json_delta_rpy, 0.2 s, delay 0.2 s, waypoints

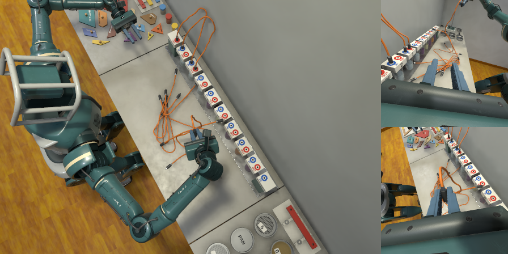R 437 -314 390, 18 74 -65, 97 -23 1, 13. L 440 236 255, 13 -97 -18, -99 -13 -1, 30. Base. Camera 249 -540 1429, 17 23 -96, 88 -48 4

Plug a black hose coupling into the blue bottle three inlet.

{"right": {"position": {"x": 4.2, "y": 69.0, "z": 51.9}, "rotation": {"roll": 4.5, "pitch": -0.8, "yaw": -0.5}, "grip": 0.00}, "left": {"position": {"x": -0.5, "y": 0.6, "z": 0.3}}, "base": {"forward": -0.3, "left": -0.1, "turn_left": 0.0}}
